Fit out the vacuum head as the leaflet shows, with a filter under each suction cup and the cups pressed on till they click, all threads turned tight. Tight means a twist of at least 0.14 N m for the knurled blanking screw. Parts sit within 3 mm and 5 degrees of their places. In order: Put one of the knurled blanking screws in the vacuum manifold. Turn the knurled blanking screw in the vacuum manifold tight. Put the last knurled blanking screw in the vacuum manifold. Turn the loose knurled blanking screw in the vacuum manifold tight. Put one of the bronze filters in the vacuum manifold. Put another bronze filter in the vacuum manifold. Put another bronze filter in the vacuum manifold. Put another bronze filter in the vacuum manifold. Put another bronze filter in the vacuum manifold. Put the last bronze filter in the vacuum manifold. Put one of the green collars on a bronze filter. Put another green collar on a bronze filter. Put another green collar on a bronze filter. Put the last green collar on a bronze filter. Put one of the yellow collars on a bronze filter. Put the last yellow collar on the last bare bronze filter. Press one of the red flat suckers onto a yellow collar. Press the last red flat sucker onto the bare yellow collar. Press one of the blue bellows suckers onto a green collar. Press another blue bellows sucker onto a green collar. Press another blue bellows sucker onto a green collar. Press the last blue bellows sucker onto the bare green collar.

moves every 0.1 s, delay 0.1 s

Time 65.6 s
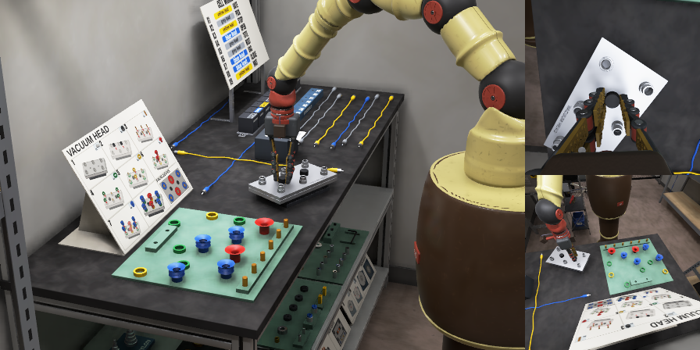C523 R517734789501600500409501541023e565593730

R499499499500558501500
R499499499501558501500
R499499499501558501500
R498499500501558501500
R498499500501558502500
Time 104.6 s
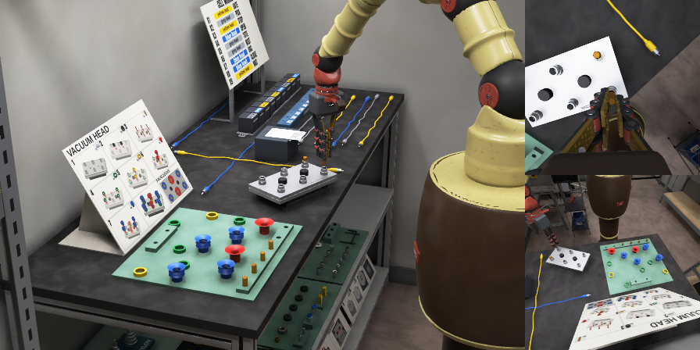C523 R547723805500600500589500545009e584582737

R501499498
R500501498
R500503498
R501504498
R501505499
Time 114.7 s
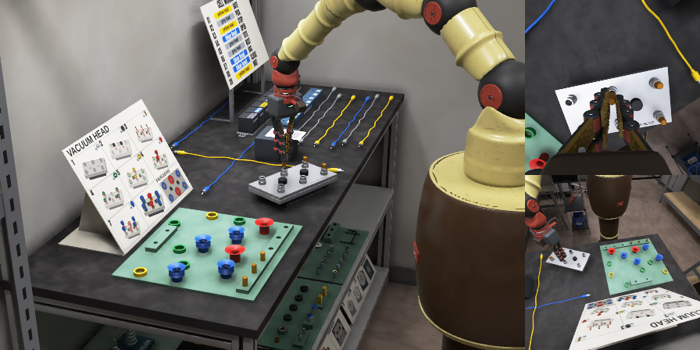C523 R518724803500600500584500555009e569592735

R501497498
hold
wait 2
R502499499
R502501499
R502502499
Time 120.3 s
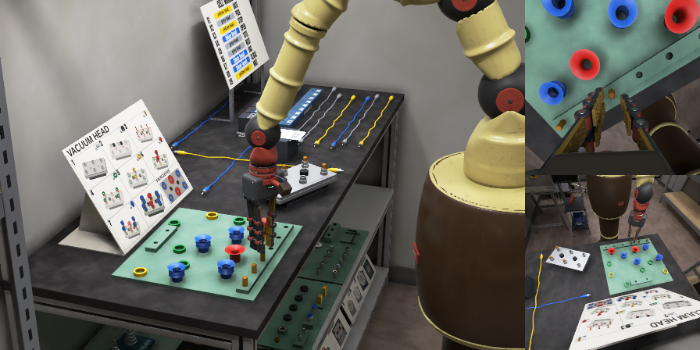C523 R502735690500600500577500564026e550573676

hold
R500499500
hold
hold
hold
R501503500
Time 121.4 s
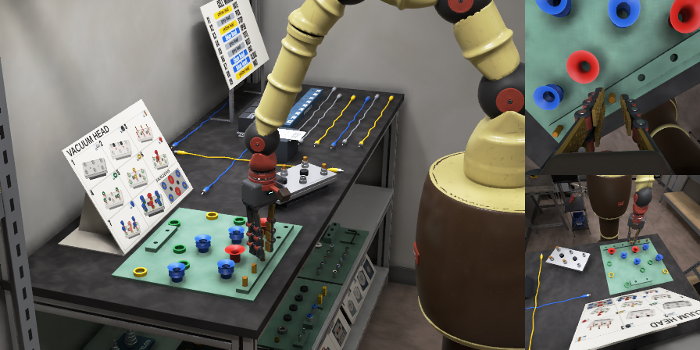C523 R502739690501600500577499564026e548576677

R501501500
hold
hold
hold
R501489500
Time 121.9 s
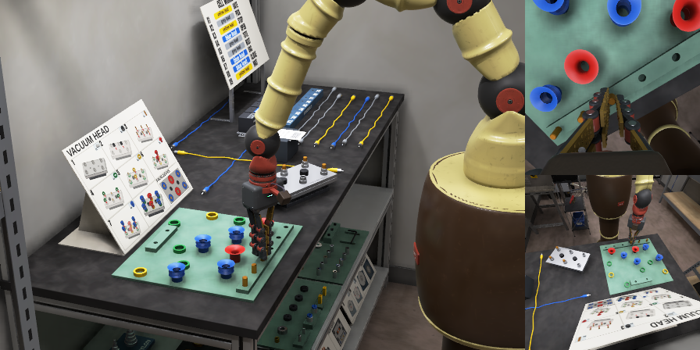C523 R502740690501600500577499564010e548577677

R501480500
R502470504
R505468510
R508470526
R513476540
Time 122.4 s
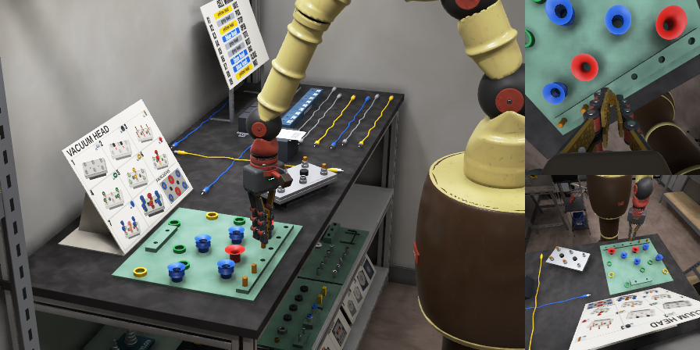C523 R503727695500600500577500564009e554567678

R516484551
R516489554
R517493555
R517494554
R518495553
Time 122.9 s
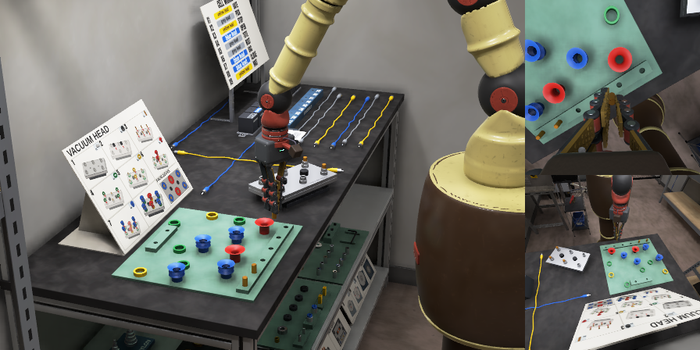C523 R511722722500600499577500564009e562565693

R517495554
R517494554
R517494554
R517494553
R517494553
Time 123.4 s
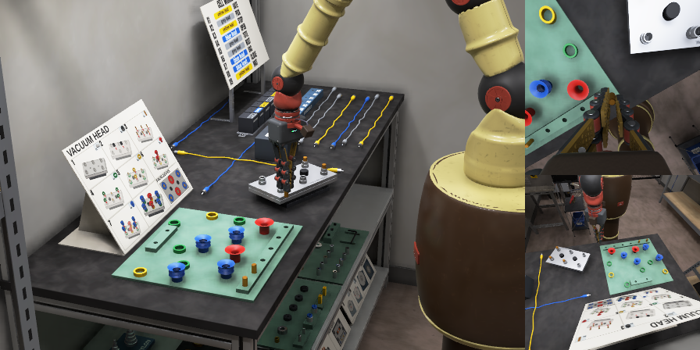C523 R519720750500600499577500564009e568568708

R517494553
R517495553
R517495553
R516496553
R515499547
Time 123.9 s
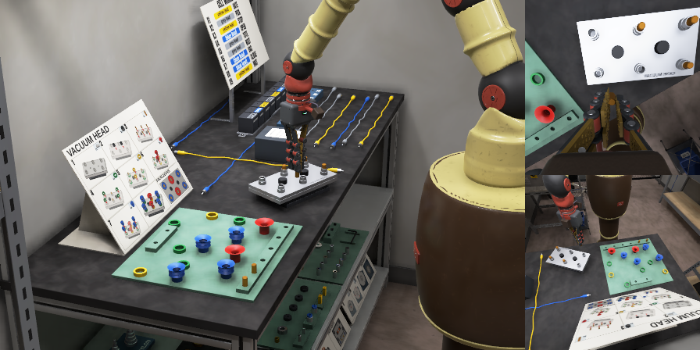C523 R528719778500600499577500564009e574573722

R513503539
R509508524
R504509512
R502508502
R500504499
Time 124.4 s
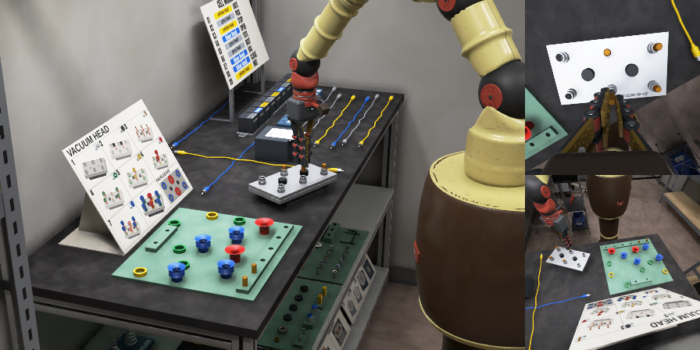C523 R531723790501600500577500564009e575579729

R501502498
hold
hold
hold
hold
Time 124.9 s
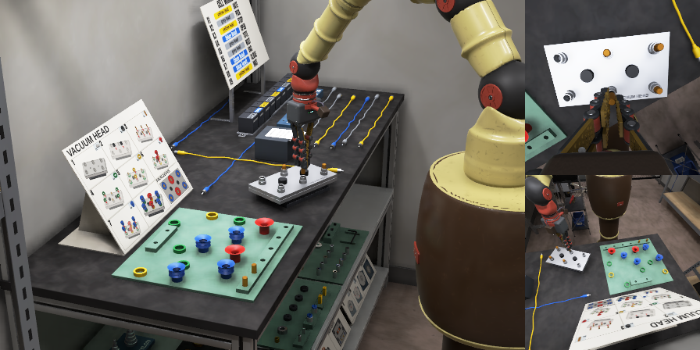C523 R531724790501600500577500564009e575580729

hold
hold
R501498498
R501497498
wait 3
R501500498
R501501498
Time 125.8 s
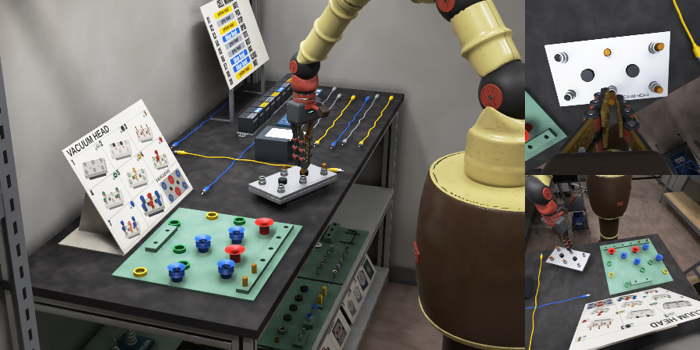C523 R531724789501600500577500564009e575580729

R502503498
R501504499
R501506499
R501506499
R501504499
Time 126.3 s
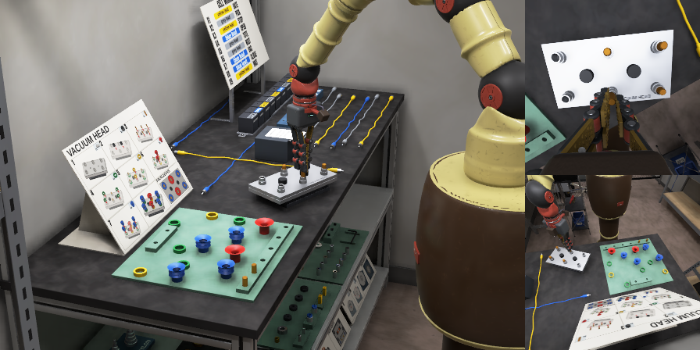C523 R531727789501600500577500564009e574582729

hold
hold
hold
R501501498
R501505498500500500514
R502507498
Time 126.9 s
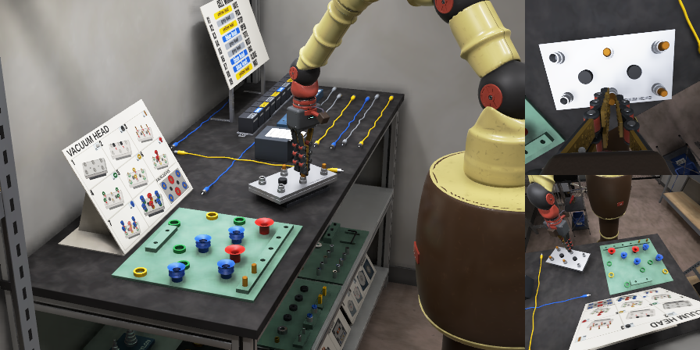C523 R531728789501600500577499564009e574583730

R501505499
R501502499
hold
hold
hold
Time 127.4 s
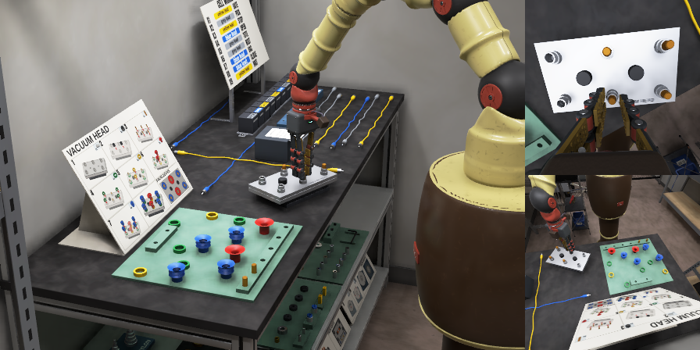C523 R531731789501600500577499564023e574585730

hold
R501489498
R500480496
R497475486500499500500
R494478472500499500503
R489485459500499500500
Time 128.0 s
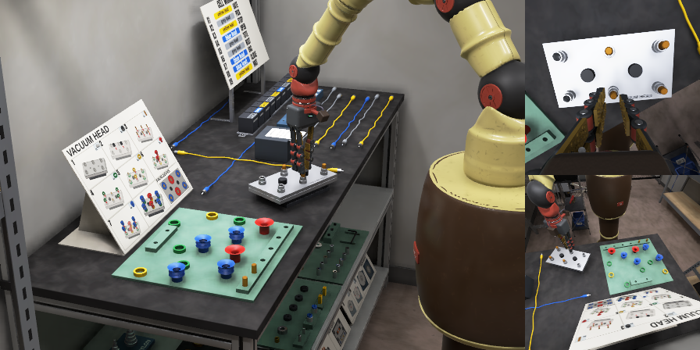C523 R530724786501600500577500564023e574577726

R486492450500499500500
R485499446499498500500
R485501446
R485503446499498500500
R485503446
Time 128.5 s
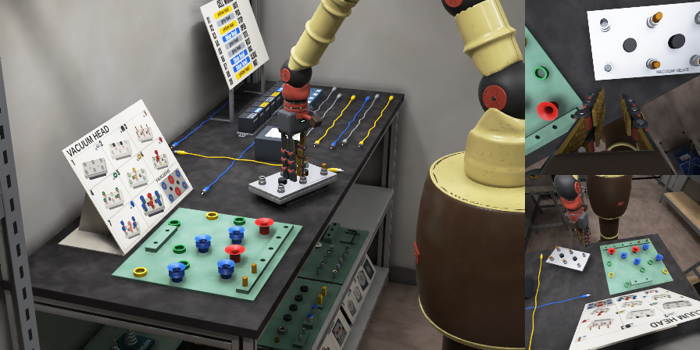C523 R523722761501600500575499566026e569571712

R485503446500498500500
R485503446
R485503446
R485503446499499501500
R485503446499498501500
